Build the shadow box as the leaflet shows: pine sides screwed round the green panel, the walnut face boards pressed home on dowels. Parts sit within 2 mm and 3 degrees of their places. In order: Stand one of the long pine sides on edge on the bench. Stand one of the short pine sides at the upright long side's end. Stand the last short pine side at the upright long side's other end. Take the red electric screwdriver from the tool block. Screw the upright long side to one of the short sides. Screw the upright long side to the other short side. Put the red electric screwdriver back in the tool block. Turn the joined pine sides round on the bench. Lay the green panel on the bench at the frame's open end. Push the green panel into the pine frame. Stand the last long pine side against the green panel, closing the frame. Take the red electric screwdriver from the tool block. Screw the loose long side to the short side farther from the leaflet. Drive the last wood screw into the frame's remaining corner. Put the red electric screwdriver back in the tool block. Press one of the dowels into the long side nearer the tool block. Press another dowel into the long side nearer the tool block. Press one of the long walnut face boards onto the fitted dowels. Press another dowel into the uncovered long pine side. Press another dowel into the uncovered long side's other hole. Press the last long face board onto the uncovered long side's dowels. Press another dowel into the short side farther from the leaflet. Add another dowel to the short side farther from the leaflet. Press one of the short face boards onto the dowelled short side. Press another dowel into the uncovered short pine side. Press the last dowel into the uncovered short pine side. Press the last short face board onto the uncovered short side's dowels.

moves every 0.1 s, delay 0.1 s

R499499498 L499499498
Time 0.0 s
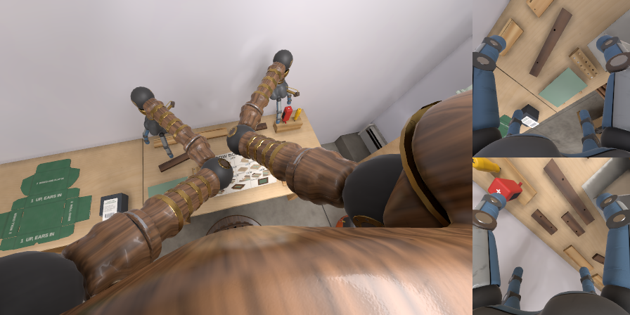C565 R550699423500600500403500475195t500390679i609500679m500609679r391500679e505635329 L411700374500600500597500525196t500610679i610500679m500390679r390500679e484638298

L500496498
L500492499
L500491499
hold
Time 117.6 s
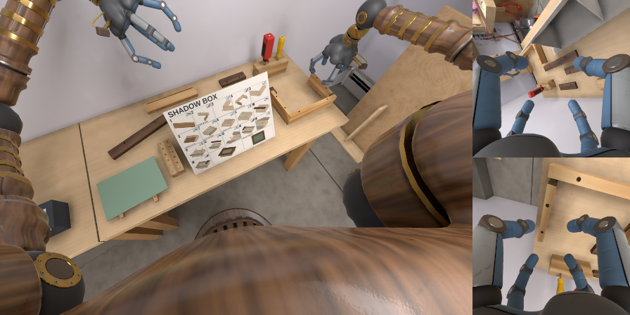C565 R605651434494596528400492504086t500447679i553500679m500553679r448500678e651565318 L441596398570571494443550435114t500566679i567500679m500433679r434500678e360581309

R483497500513488501500
R483498499513488501500e508513485
R483498499514488501500e507513486
R483498500514489501500
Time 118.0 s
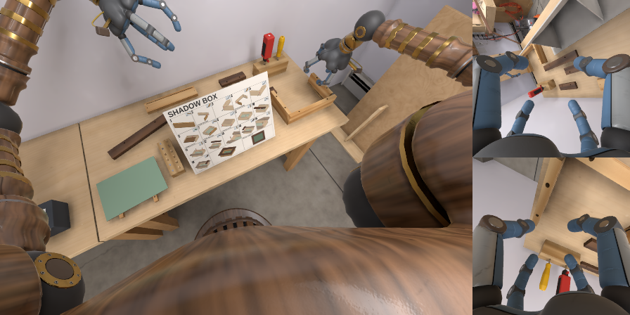C565 R597648435486588545402493484086t500447679i553500679m500553679r447500678e655568311 L441594398570571494443550435114t500566679i567500679m500433679r434500678e360580309

R482497500514489500500
R482499500515489499500
R483498500515490499500
R483498500515490499500
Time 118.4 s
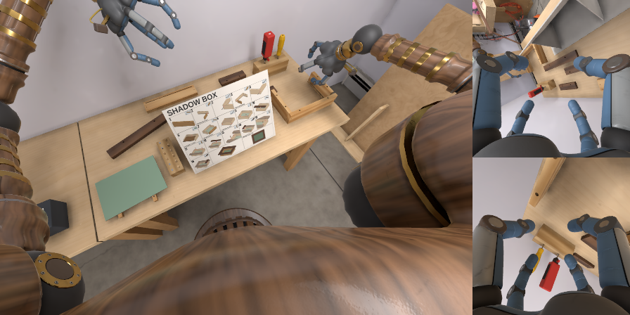C565 R589647437478577560406499467086t500447679i553500679m500553679r447500678e657576304 L441594398570571494443550435114t500566679i567500679m500433679r434500678e360579309

R482498500515491498500
R482499500515491498500
R482498500516491498500
R483498500516492497500
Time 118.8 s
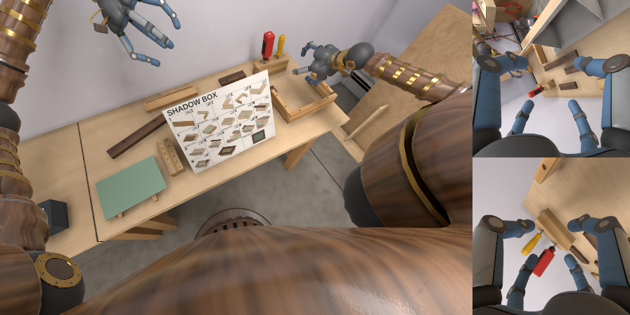C565 R582646438472565570411510456086t500447679i553500679m500553679r447500678e657584300 L441594398570571494443550435114t500566679i567500679m500433679r434500678e360579310

R483498501516493496500
R482498501516493496500
R482499500516494497500
R482499500517494496500
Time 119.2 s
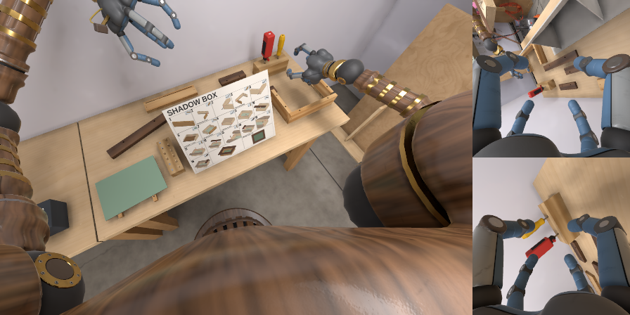C565 R574645439465547581419528449086t500447679i553500679m500553679r447500678e653603293 L441594398570571494443550435114t500566679i567500679m500433679r434500678e360579310

R483499500517495496500
R484498501517495496500
R483498501517495495500
R483499501517495495500
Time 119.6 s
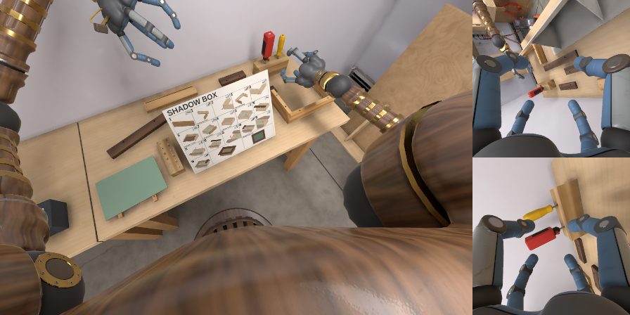C565 R566644440461528588426547452086t500447679i553500679m500553679r447500678e646619288 L441594398570571494443550435114t500566679i567500679m500433679r434500678e360579310

R483499501517496496500
R482499503516496496500
R478498511516495496500
R475498520515496496500
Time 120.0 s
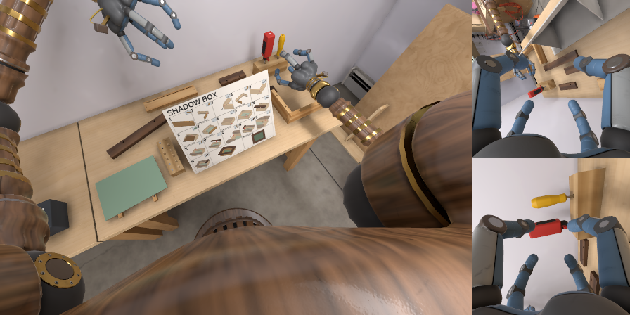C565 R558643442456509589433563461086t500447679i553500679m500553679r447500678e636634288 L441594398570571494443550435114t500566679i567500679m500433679r434500678e360579310

R477500524509498498500
R482500523504499500500
R491498513501500500500
hold
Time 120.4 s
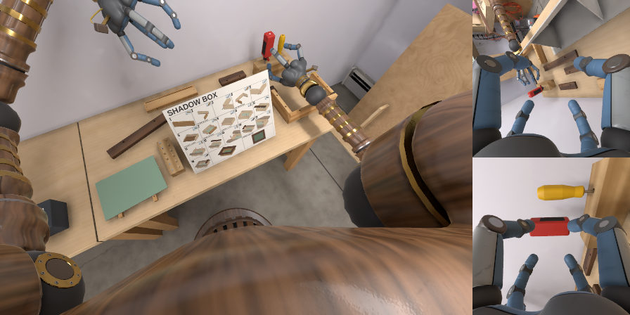C565 R550643452452499588437569466086t500447679i553500679m500553679r447500678e628639296 L441594398570571494443550435114t500566679i567500679m500433679r434500678e360579309

hold
hold
R495499507
R490499516
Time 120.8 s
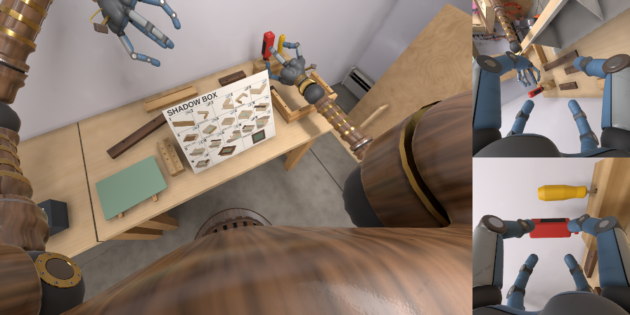C565 R550643453453500588436569466086t500447679i553500679m500553679r447500678e627639297 L441593398570571494443550435114t500566679i567500679m500433679r434500678e360579310

R486499521
R486499523
R487499521
R489498518
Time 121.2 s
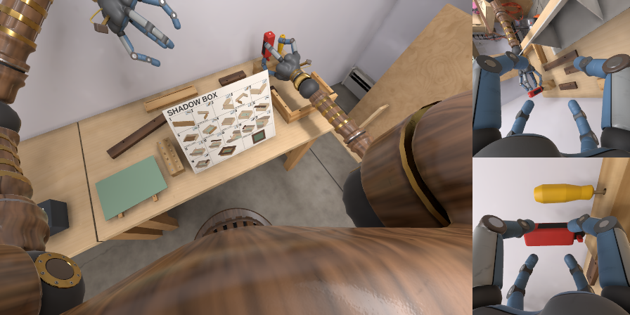C565 R545643462452500588436569466086t500447679i553500679m500553679r447500678e623638305 L441594398570571494443550435114t500566679i567500679m500433679r434500678e360579309

R491498514
R494498510
R497499504
R498498500
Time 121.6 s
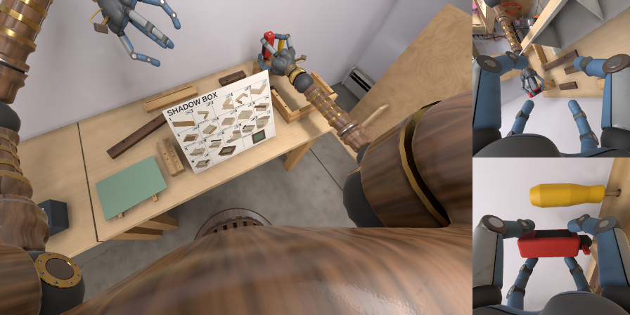C565 R541643469453500588436569466086t500447679i553500679m500553679r447500678e618638312 L441594398570571494443550435114t500566679i567500679m500433679r434500678e360579309

hold
hold
Rt500503500i498500500m500498500r502500500
Rt500505500i496500500m500496500r504500500
Rt500505500i496500500m500496500
